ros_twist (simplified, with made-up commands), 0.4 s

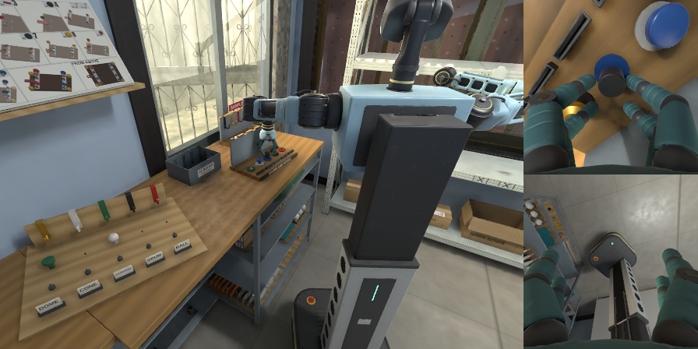R 347 -301 271, 0 0 -100, -68 -73 0, 112, tips 19 -66 131, 19 66 131, -19 66 131, -19 -66 131. L 547 374 59, 0 0 -100, -12 99 0, 32, tips 19 24 131, 19 -25 131, -19 -23 131, -19 24 131. Base. Camera -707 370 676, 85 2 -52, 3 -100 0

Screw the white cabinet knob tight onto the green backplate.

right_twist: {linear: {x: 0.000, y: 0.000, z: 0.000}, angular: {x: 0.00, y: 0.00, z: 0.00}}
right_gripper: {position: 0.112}
right_thumb: {thumb_x: 0.000, thumb_y: 0.000, thumb_z: 0.000}
right_index: {index_x: 0.000, index_y: 0.000, index_z: 0.000}
right_middle: {middle_x: 0.000, middle_y: 0.000, middle_z: 0.000}
right_ring: {ring_x: 0.000, ring_y: 0.000, ring_z: 0.000}
left_twist: {linear: {x: 0.000, y: 0.000, z: -0.001}, angular: {x: 0.00, y: 0.00, z: 0.00}}
left_gripper: {position: 0.020}
left_thumb: {thumb_x: 0.000, thumb_y: -0.012, thumb_z: 0.000}
left_index: {index_x: 0.000, index_y: 0.017, index_z: 0.000}
left_middle: {middle_x: 0.000, middle_y: 0.018, middle_z: 0.001}
left_ring: {ring_x: 0.000, ring_y: -0.018, ring_z: 0.000}
cmd_vel: {linear: {x: 0.000, y: 0.000}, angular: {z: 0.000}}
